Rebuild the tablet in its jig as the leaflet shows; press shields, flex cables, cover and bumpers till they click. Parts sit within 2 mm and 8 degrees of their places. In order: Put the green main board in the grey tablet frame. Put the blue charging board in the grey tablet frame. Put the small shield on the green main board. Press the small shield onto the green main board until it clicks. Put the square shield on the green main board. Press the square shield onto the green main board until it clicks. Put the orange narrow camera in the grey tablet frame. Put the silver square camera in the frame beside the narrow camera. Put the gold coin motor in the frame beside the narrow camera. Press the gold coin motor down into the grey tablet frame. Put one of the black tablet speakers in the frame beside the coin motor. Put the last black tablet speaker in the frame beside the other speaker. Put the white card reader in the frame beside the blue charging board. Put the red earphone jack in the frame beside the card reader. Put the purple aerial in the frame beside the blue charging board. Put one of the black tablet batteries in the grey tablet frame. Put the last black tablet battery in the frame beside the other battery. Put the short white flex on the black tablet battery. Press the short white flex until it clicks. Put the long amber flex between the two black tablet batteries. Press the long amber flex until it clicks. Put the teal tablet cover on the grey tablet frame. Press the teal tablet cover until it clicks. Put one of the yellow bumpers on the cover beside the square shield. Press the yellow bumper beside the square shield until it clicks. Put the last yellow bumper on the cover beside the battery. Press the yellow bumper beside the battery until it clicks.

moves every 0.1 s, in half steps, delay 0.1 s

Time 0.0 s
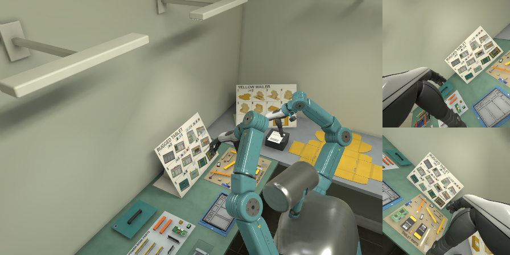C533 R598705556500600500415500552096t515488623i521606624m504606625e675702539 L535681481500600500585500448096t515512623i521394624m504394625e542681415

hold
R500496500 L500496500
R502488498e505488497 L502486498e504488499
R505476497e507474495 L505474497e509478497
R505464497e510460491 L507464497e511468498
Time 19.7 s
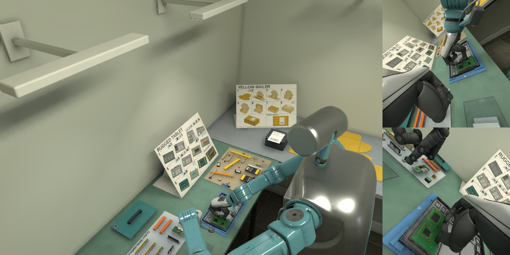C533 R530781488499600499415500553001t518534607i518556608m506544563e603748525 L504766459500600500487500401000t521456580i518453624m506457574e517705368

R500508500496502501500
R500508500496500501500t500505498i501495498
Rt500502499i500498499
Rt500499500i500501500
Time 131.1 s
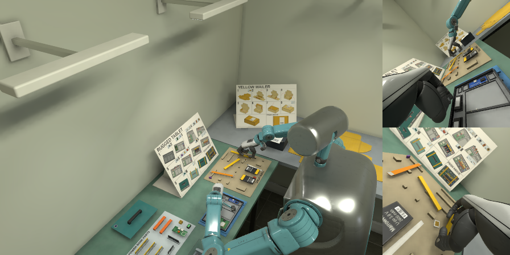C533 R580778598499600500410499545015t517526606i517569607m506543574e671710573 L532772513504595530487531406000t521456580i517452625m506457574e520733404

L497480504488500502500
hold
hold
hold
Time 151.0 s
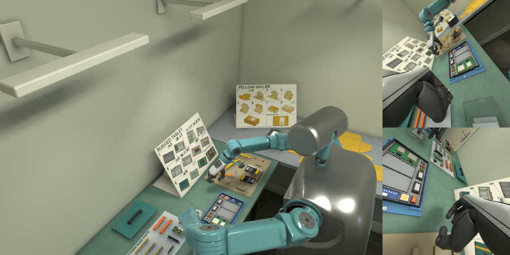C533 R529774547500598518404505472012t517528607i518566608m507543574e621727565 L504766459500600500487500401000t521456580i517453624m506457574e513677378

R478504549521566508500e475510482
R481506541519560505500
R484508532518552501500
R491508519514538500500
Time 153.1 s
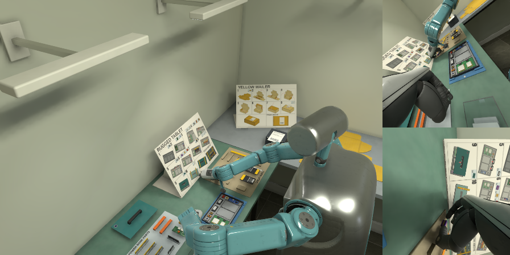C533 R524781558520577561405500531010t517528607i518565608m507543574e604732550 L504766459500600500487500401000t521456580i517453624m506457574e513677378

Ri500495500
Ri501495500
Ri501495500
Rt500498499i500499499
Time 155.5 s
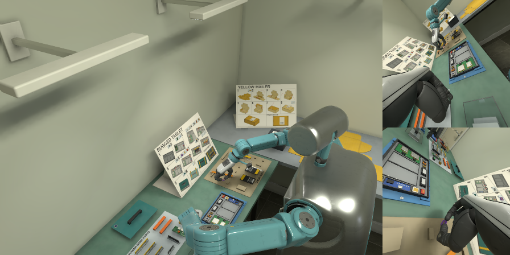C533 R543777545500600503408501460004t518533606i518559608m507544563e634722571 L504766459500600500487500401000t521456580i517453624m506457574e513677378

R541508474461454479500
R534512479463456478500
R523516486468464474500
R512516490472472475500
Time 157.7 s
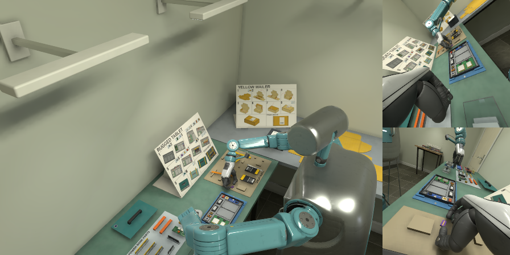C533 R552782539527593475430501429013t517527606i518567607m507544574e625726567 L504766459500600500487500401000t521456580i517453624m506457574e513677378

R505500495542504527500
R503500492538504525500
R503502494527502519500
R501502496514500511500t501503500i500498500
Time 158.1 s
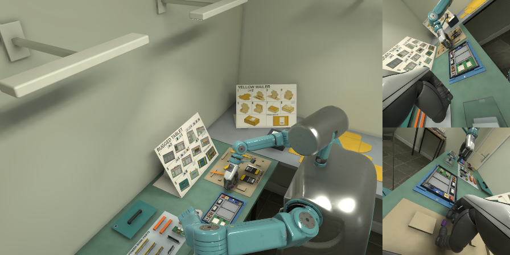C533 R552783539509600502427508432013t517527606i518567607m507544574e633723570 L504766459500600500487500401000t521456580i517453624m506457574e513677378

R500502498505500505500t500505500i500496500
hold
Rt500503500i500496500
Ri500496500
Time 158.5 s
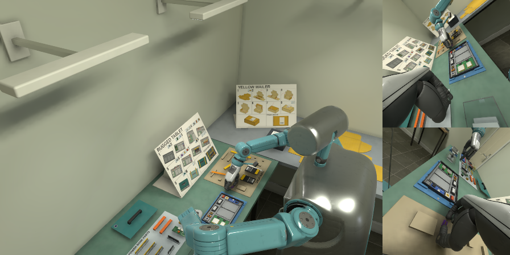C533 R552783539506600506427508432007t517531606i518564607m507544574e634723571 L504766459500600500487500401000t521456580i517453624m506457574e513677378

Rt500501500i500496501
Rt500502500i500496500
Rt500503500i500496500
Rt501500500i500499500
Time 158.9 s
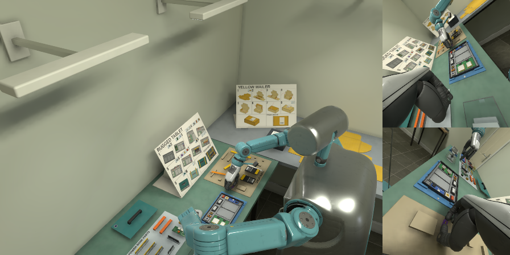C533 R552783539506600506427508432004t517533607i518560608m507544574e634723571 L504766459500600500487500401000t521456580i517453624m506457574e513677378

Rt501501498i501497498
Rt501503497i501495497m500500497
Rt500505497i501494497
Ri501495497m500500497
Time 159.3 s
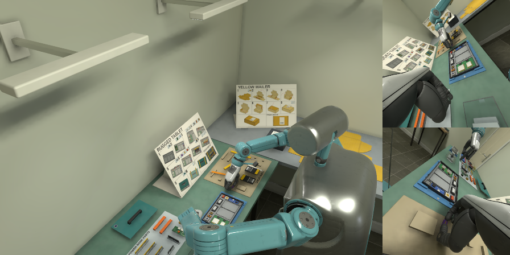C533 R552783539506600506427508432004t518533606i518559608m507544573e634723571 L504766459500600500487500401000t521456580i517453624m506457574e513677378

Rt500506497i501494497m500500497
Rm500500497
Rm500500497
hold
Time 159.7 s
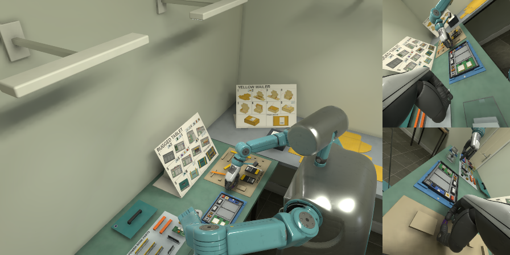C533 R552783539506600506427508432004t518533606i518559608m507544569e634723571 L504766459500600500487500401000t521456580i517453624m506457574e513677378

Rm500500497
R500490500
R500474498
R503462480500496500500m500500497
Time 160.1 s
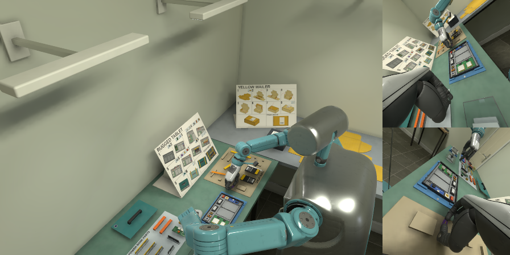C533 R552781539506600506427508432004t518533606i518559608m507544566e634723571 L504766459500600500487500401000t521456580i517453624m506457574e513677378

R511460447500488498500e489484506
R516470416500480498500
R522486394500474498500
R522500392500474500500
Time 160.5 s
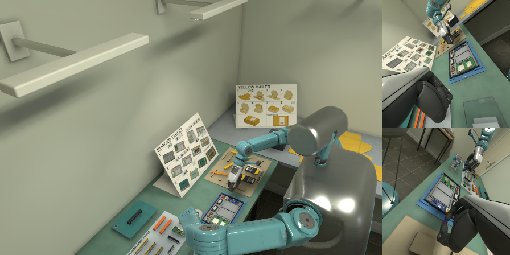C533 R555775523506600507436509424004t518533606i518559608m507544563e630721571 L504766459500600500487500401000t521456580i517453624m506457574e513677378

R520510406500476500500
R515518436498482500500
R507528469
R502526490500498500500
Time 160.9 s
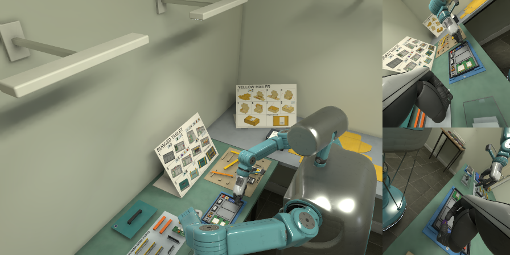C533 R558778509505600508447509416004t518533606i518559608m507544563e626726567 L504766459500600500487500401000t521456580i517453624m506457574e513677378

hold
hold
hold
R500504500505500497500t500505498i501494498m500501499
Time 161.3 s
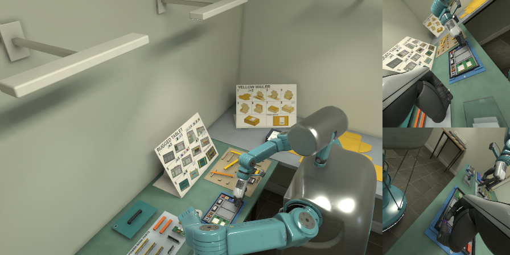C533 R558780509505600508446509416004t518533606i518559608m507544563e626726567 L504766459500600500487500401000t521456580i517453624m506457574e513677378

R500508500509502493500t500504498i501495498
R498510500509502493500m500501500
R500508500507502495500t500503498i501497498m500500501
R500504500t500501499i500499499
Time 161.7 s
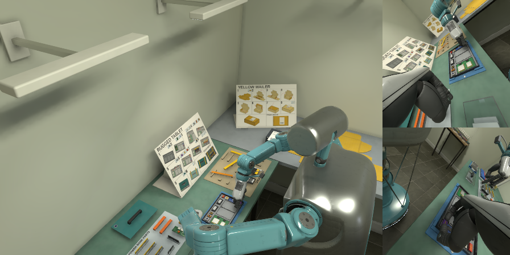C533 R558781509509599513446516417004t518533607i518559608m507545563e623727566 L504766459500600500487500401000t521456580i517453624m506457574e513677378

Rt500499500i500501500m500499500
Rt500498500
Rt500497500i500502500m500500499
Rt500496501i499503500
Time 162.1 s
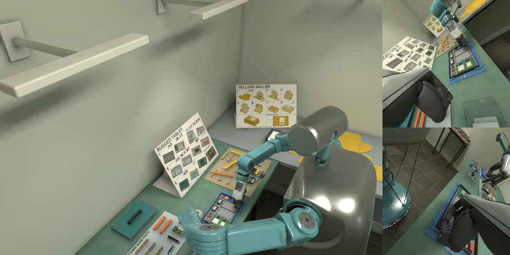C533 R558782509509599514446517418005t518531606i518560608m507544563e622727566 L504766459500600500487500401000t521456580i517453624m506457574e513677378

Rt500495500i499505500
Rt500495500i499505500
Rt500496500i499505500
Rt500500501
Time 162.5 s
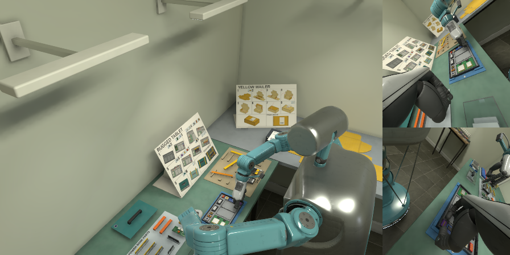C533 R558782509509599514446517418014t518526606i517565608m507545562e622727566 L504766459500600500487500401000t521456580i517453624m506457574e513677378

Rt500502501
Rt499502500i500498500m499499511
Ri501496499m499499509
Rt500501499m500499506
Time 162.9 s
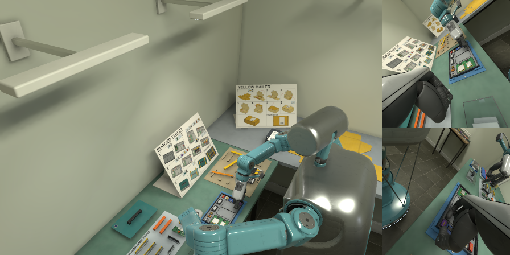C533 R558782509509599514446517418011t517527606i517565608m506543570e622727566 L504766459500600500487500401000t521456580i517453624m506457574e513677378

Rt500501499m500500499
Rt500502500
R500490500t500499501i499504501m500500504
R501474504
R507464521t500494500i499507500
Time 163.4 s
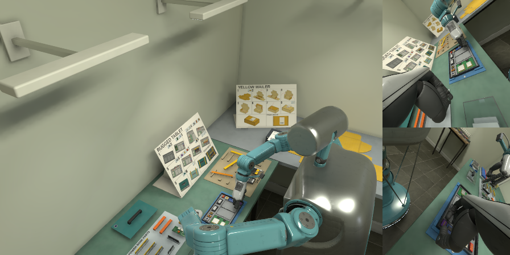C533 R559780509509599514446517418010t517528606i518565607m506543571e622726566 L504766459500600500487500401000t521456580i517453624m506457574e513677378

R516468549498498502500t499490501i499510500
R525478577493498503500t498486504i498513504
R530486598491498505500i498511504
R533494607491498507500
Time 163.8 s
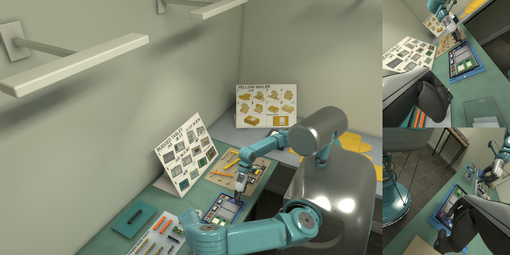C533 R562774521507599511446513417028t516517609i516577610m506543574e634720572 L504766459500600501487500401000t521456580i517453624m506457574e513677378

R534498609491498507500
R533500603491498505500t500499500e566472515
R529504592493498505500
R524506575493498505500
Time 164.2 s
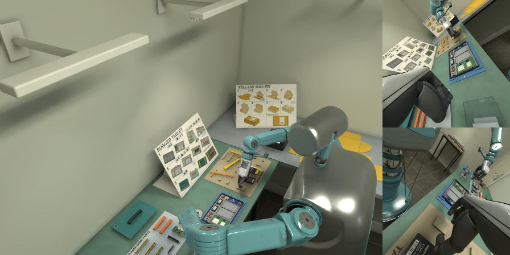C533 R569774543503600504447505415034t515513610i515581611m506543574e648715575 L504766459500600500487500401000t521456580i517453624m506457574e513677378

R519508556493498505500
R512508537
R505504517
R499500504500500500500
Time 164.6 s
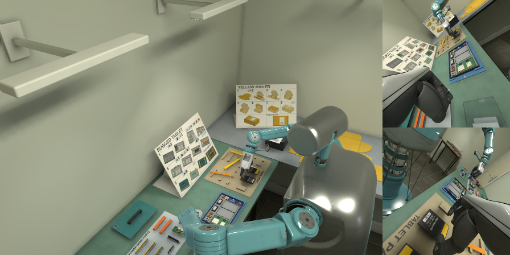C533 R573775553500600500448500415034t515513610i515581611m506543574e652715575 L504766459500600500487500401000t521456580i517453624m506457574e513677378

hold
hold
R510510491
R516522487
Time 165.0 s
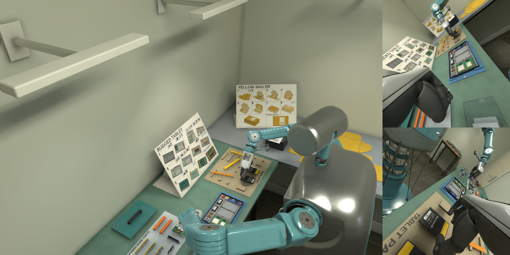C533 R573776553500600500448500415034t515513610i515581611m506543574e652715575 L504766459500600500487500401000t521456580i517453624m506457574e513677378

R514528490
R505526497
R500518500
hold
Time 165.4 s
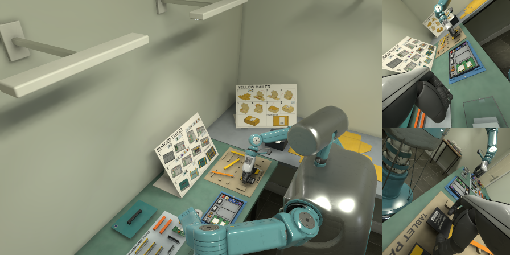C533 R575781551500600500448500415034t515513610i515581611m506543574e653717575 L504766459500600500487500401000t521456580i517453624m506457574e513677378

R500500500
Rt501503497i501497496
Rt501505496i501495496
hold
Rt500504498i500496499
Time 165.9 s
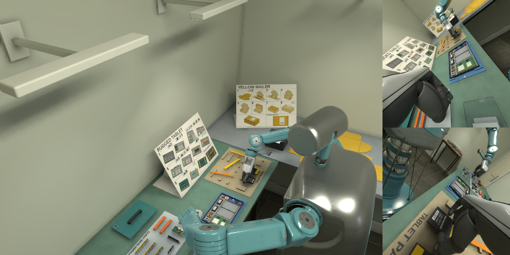C533 R575781551500600500448500415028t516517607i516577608m506543574e653717575 L504766459500600500487500401000t521456580i517453624m506457574e513677378

Ri500499500
Rt500503499i500497499m500500499
Rt500504499i500496499m500500497
hold
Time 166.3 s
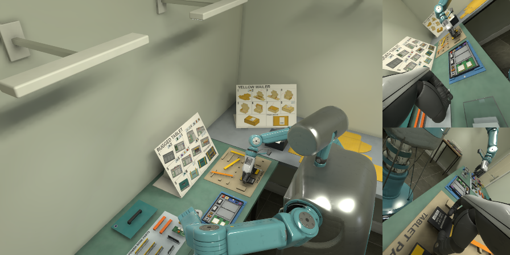C533 R575781551500600500448500415026t516518606i516576608m506543573e653717575 L504766459500600500487500401000t521456580i517453624m506457574e513677378

Ri501495499m500500497
Rt500505499i501494498m500500497
Rm500500497
hold
R500492498t500507498i501492498m500500497
R497476495
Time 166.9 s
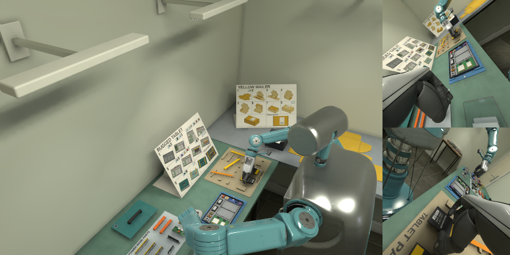C533 R575781551500600500448500415026t516518607i516576607m506543568e653716575 L504766459500600500487500401000t521456580i517453624m506457574e513677378

R487468482500502500500
R471472455m500500497
R453482427e452508498
R440488409
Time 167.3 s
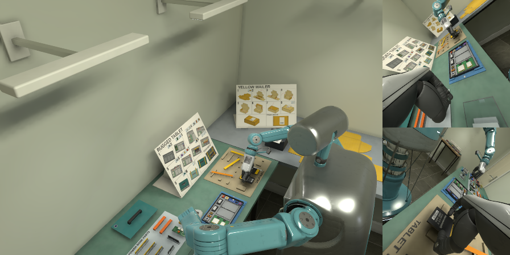C533 R571775545500600500447500415026t516519607i516576608m506544565e648717575 L505766459500600500487500401000t521456580i517453624m506457574e513677378

R436492398498500500500m500501498
R435496394
R433498393500502500500
R433500393
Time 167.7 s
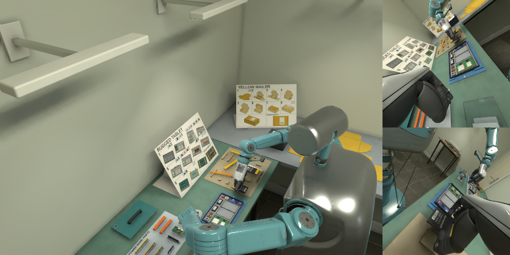C533 R557774524500600500447500415026t516519607i516576608m506544563e631722570 L504766459500600500487500401000t521456580i517453624m506457574e513677378

R434502396e408518458
R437504402e412514455
R445508416
R457514430
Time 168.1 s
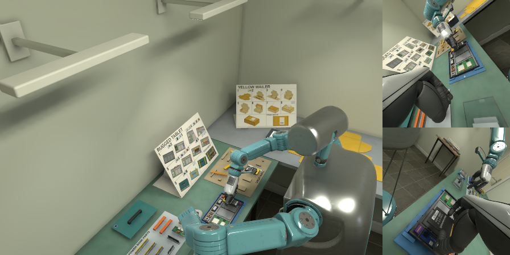C533 R543775502501600500447501415026t516519607i516576608m506545563e612726561 L504766459500600500487500401000t521456580i517453624m506457574e513677378

R471520453
R488526478
R499524496
R502512502
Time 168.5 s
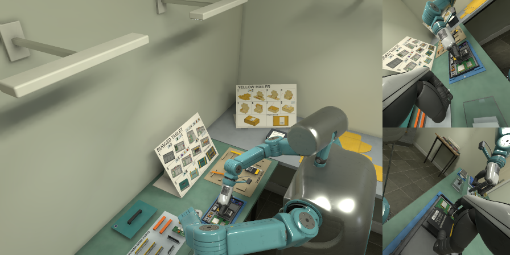C533 R538779494501600500447500416026t516519607i516576608m506545563e608729556 L504766459500600500487500401000t521456580i517453624m506457574e513677378

hold
hold
hold
R500504502495502495500
R501508504489502492500t500506499i501493498m500501500
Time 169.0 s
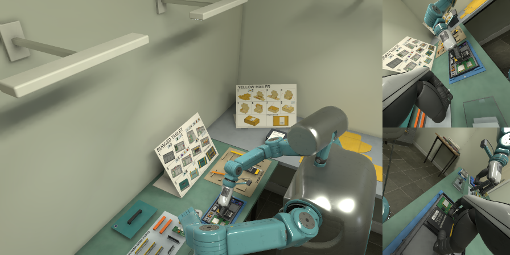C533 R538780494501600500446500416026t516519607i516576608m506545563e608729556 L504766459500600500487500401000t521456580i517453624m506457574e513677378

R502510502491502492500
R502510502495500495500t500504499i501495499
R500504500496500497500t500502500i500498500m500499500
R500500500t500499500i500501500m500499500
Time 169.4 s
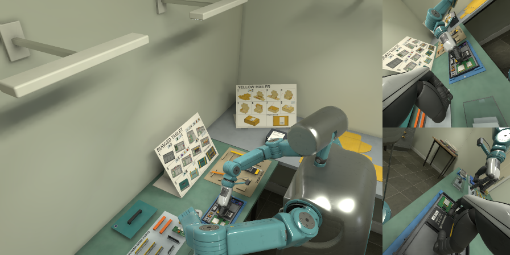C533 R539782495505600494446498416027t516519607i516576608m506545563e608730555 L504766459500600500487500401000t521456580i517453624m506457574e513677378

R500498500i499502500
Rt499498500i499503500
Rt499495503i499504503m500499503
Rm500499507
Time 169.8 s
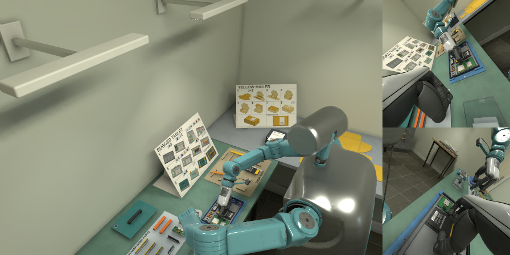C533 R539782495506600493445497416030t516516607i516579609m506544563e608730555 L504766459500600500487500401000t521456580i517453624m506457574e513677378

Rm500499509
R502492502t500496504i500502503m500500506 L507502507
R503472507m500500505 L521504522e492498521
R510464516500510500500t500499500i500499500 L538508539502500500500e488498534
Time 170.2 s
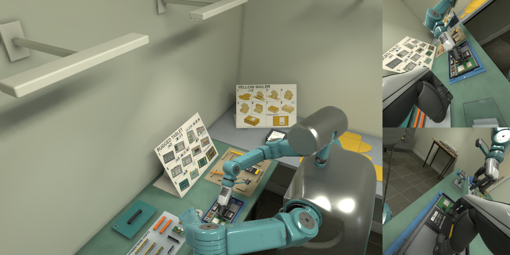C533 R539779495505600494445498416036t515512612i515582613m506543572e609729556 L506766461500600500487500401000t521456580i517453624m506457574e512677380

R518472527500526500500t500501498i500499498 L554512554508500499500e486494548
R521486532500534500500 L555512556512500498500e488490559
R518492527500528500500e528498517 L549508547511500498500e491498543
R515496521500522500500e529496519 L541508535509500497500e492532511
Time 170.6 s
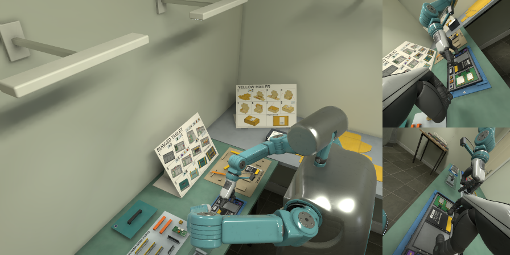C533 R543775501504600493430498428034t515513610i515581611m506543574e616728562 L517769471501600506487507401000t521456580i517453624m506457574e510675390

R513496518500520500500m500500501 L533508532509500497500
R513496518500520500500 L531508532510498500500
R518496525502524500500 L538508539510500500500
R528498541502538500500 L554514554514500498500
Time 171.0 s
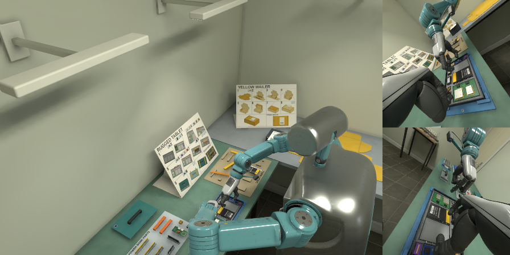C533 R546774505503600493420498440034t515513610i515581611m506543574e622727565 L525770479502599513487513402000t521456580i517453624m506457574e509689388

R536498553502552502500 L564518566519500497500
R539498557502562502500 L561520561519498497500
R539498557502564500500 L547518546514498498500
R539498557502566500500 L528520529
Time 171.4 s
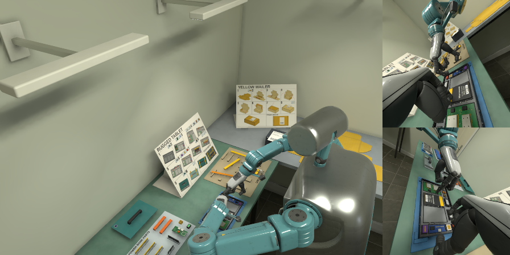C533 R554774517499600494402497478034t515513610i515581611m506543574e637729568 L537774491504597524488524404000t521456580i517453624m506457574e510708392

R537500559502568500500 L514520514
R537500559502570500500 L507518505
R537500557502572500500 L502512502
R539500555502574500500 L500508500
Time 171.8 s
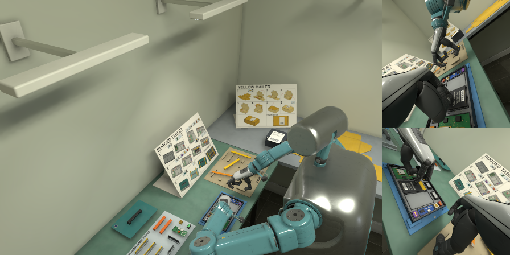C533 R561774529495600496404497528034t515513610i515581611m506543574e646732568 L539778493504597525488525404000t521456580i517453624m506457574e511713394

R539502557502574498500e514514490 L498506500
R537502557504572499500e506512491 L498508498
R537502557504572499500 L498510498
R537500557502572498500 L500512498
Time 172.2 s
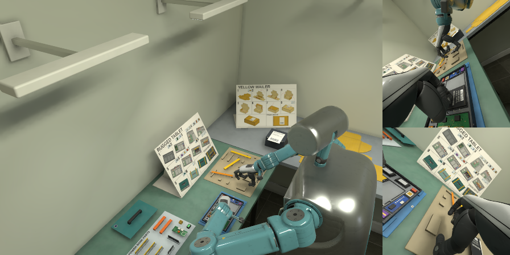C533 R570773541494600501431495573034t515513610i515581611m506543574e649734565 L539778494504597526488526404000t521456580i517453624m506457574e511713394

R537502557503572496500 L500514498
R535502557503570496500
R531502554501564496500e486502500
R525502543500554498500e472456532
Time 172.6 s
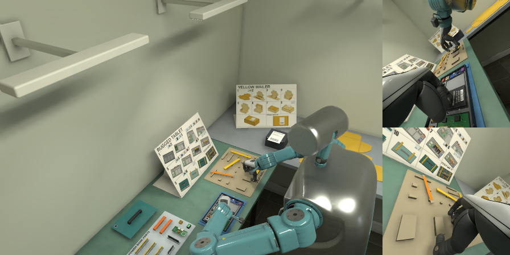C533 R577774553497600504475495597034t515513610i515581611m506543574e648737564 L539778494503596526488526404000t521456580i517453624m506457574e511713394

R520502536500546498500e460416554
R522502536501546496500e459406550 Li500499501
R526502539501552496500e463418536
R524500539500556498500e467434525 Li500498501
